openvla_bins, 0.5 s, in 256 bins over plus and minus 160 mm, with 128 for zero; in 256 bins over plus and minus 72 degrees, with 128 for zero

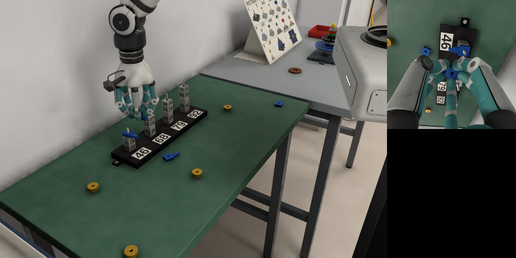R -152 -46 951, 1 85 52, -16 -51 84, 22, tips 0 -18 146, 15 -5 146, 11 15 146, -12 15 146, -20 -5 147. Base. Camera 599, -2 -85 -53

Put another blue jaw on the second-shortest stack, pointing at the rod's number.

139 100 173 128 115 119 12 128 128 128 128 128 128 128 128 128 128 128 128 128 128 128 128 128 128
